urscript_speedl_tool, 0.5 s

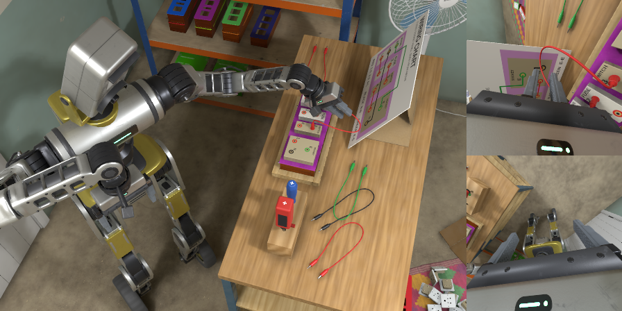R -321 1101 613, 0 100 0, -79 0 -61, 110. L 242 1351 1070, 68 73 -10, -69 67 28, 22. Base. Camera 1505, -6 82 57, 100 7 0

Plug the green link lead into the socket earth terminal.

speedl(in_tool([0.000, 0.000, 0.000, 0.00, 0.00, 0.00]), a=5) # right
rq_move(0) # right
speedl(in_tool([0.108, -0.022, 0.106, -0.59, -0.28, 0.66]), a=5) # left
rq_move(203) # left
set_base([0.000, 0.000, 0.000])
